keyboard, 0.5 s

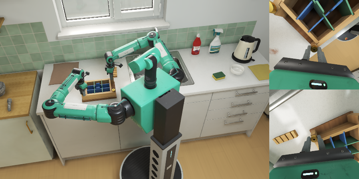R -219 1326 1520, 0 100 1, -10 1 -99, 24. L -434 1324 1325, 0 100 -1, 73 -1 -68, 24. Base. Camera 1408, -1 70 72, 100 2 0

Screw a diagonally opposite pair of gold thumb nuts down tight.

R> f1 w1 e58 j1 x12 L> e58 l1 x12
